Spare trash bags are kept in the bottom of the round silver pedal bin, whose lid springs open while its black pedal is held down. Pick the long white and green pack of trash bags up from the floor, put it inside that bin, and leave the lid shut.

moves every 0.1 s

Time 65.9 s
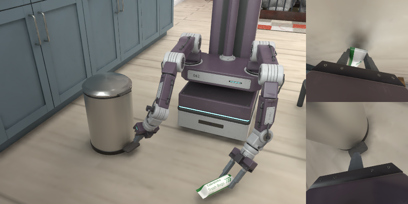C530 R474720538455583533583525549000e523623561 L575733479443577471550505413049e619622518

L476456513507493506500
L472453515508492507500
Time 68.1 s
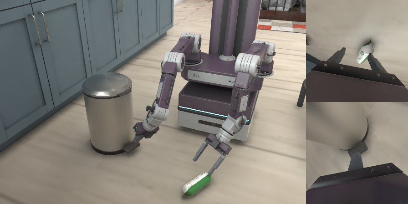C530 R474720538455583533583525549000e523623561 L552728497442575469563517425083e597614527

hold
hold
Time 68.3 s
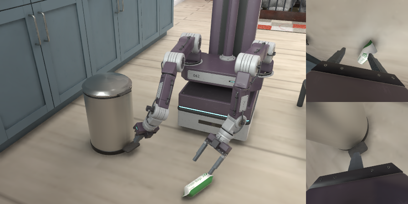C530 R474720538455583533583525549000e523623561 L552728497442575469563517425083e597614527

hold
L500499500500501500500
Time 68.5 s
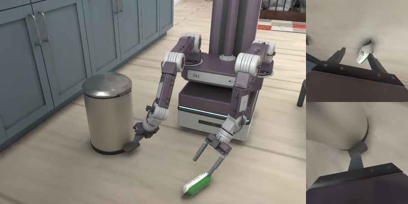C530 R474720538455583533583525549000e523623561 L552728497442575469563517424083e597614527

hold
hold
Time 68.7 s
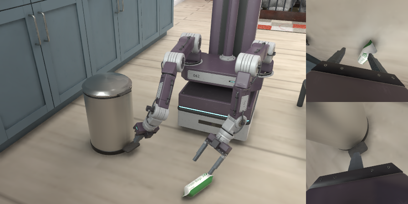C530 R474720538455583533583525549000e523623561 L552728497442575469563517424083e597614527

hold
hold
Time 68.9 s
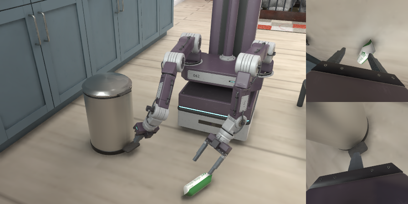C530 R474720538455583533583525549000e523623561 L552728497442575469563517424083e597614527

hold
hold
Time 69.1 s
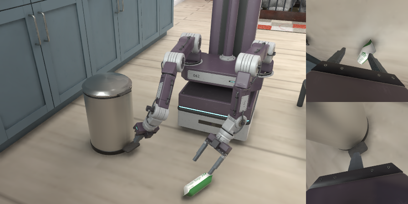C530 R474720538455583533583525549000e523623561 L552728497442575469563517424083e597614527

hold
L508491495497500497526
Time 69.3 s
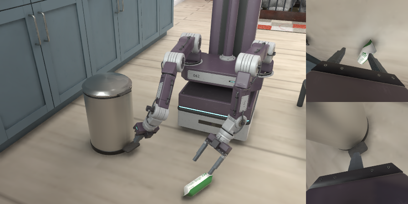C530 R474720538455583533583525549000e523623561 L552728497442576469563517424083e597614527

L516482489493500494500
L519477486491501493500
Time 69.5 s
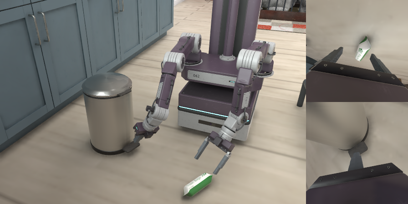C530 R474720538455583533583525549000e523623561 L556723494446576465563509423109e598610527

L519478487491501493500
L512485491495500495500
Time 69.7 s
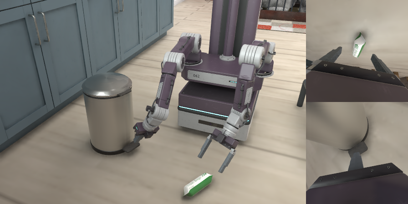C530 R474720538455583533583525549000e523623561 L560719492449577461563501422109e600605527

L504494497498500498500
hold
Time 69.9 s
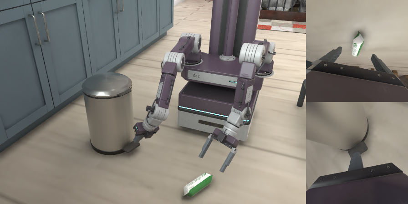C530 R474720538455583533583525549000e523623561 L560718491450577460563500422109e600603528

hold
hold
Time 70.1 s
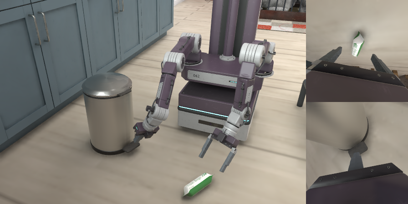C530 R474720538455583533583525549000e523623561 L560718491450577460563500422109e600603528

L499501499
L496509497500499500500
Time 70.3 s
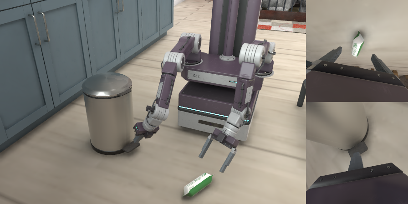C530 R474720538455583533583525549000e523623561 L560719491450577460563500422109e600604528

L493518494
L492526492500498500500
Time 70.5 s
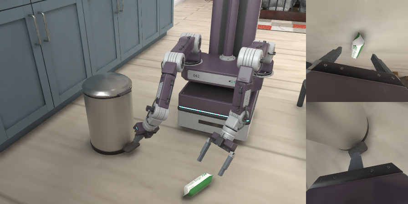C530 R474720538455583533583525549000e523623561 L558724489450577460563500423109e599608527

L490530491499498500500
L490530491
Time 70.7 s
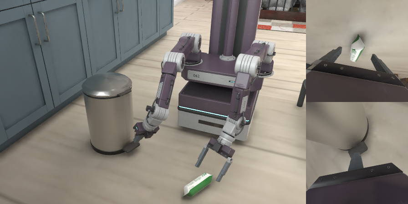C530 R474720538455583533583525549000e523622561 L556731487451577459564500424109e597615527

L491527492
L493520494500499500500
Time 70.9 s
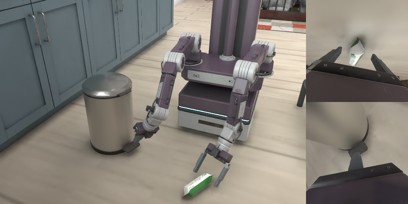C530 R474720538455583533583525549000e523622561 L554737486451577459565500424109e596621527

L495515496
L498507497
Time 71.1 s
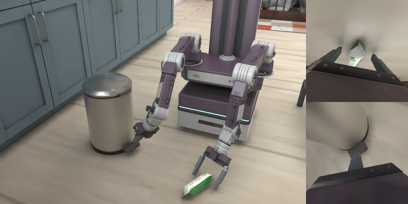C530 R474720538455583533583525549000e523622561 L553740485451577459565500424109e596625528

L500502499
hold
L500499500500500500460
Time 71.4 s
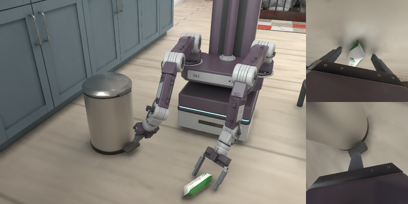C530 R474720538455583533583525549000e523623561 L553740485451577458565500424109e596626528

L500499500500500500460
L500499500499500500460
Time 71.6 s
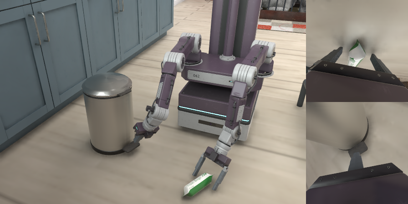C530 R474720538455583533583525549000e523623561 L553740485451577458565500424088e596626528

L500499500499500500460
L500499501500500500460
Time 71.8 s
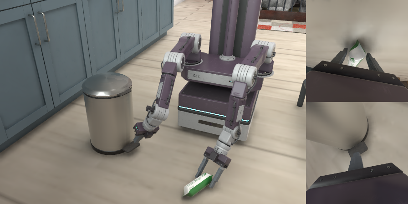C530 R474720538455583533583525549000e523623561 L553740485451577458565499424064e595626528

L500499500500500500460
L500499500500500500490
L500499500500500500490
L500499500500500500490
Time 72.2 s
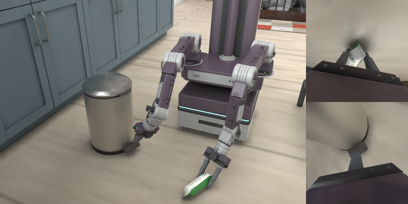C530 R474720538455583533583525549000e523623561 L553740485451577458565500424052e595626528

hold
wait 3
L496487501502498501500
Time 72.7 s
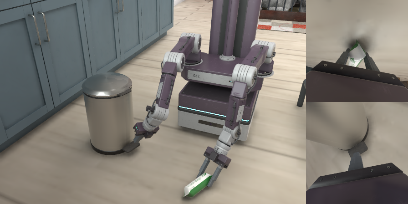C530 R474720538455583533583525549000e523623561 L553740485452577458565500424052e595626528

L491474503503496502500
L485462504504494503500
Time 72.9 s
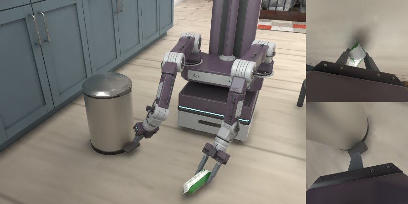C530 R474720538455583533583525549000e523623561 L551733486452577459568503427052e594621528

L482456506505492503500
L481453507506491504500
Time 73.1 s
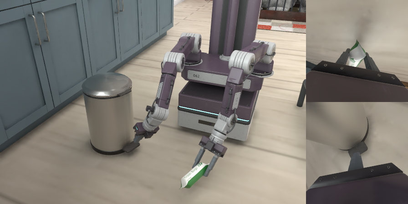C530 R474720538455583533583525549000e523623561 L547724487454578459573507432052e592612531

L480452508506491505500
L478452509507490505500
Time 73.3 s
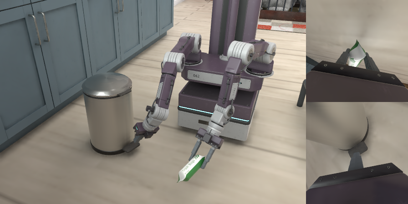C530 R474720538455583533583525549000e523623561 L543714489454579459577513438052e590603534

R499500501 L477452510507490505500
R495505504 L477452510507490505500
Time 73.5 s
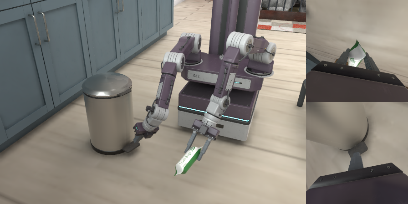C530 R473721539455583533583525549000e523623561 L538704491455580460581519445052e589595539

R491510508 L477453511507490505500
R489514510 L477453511507489506500
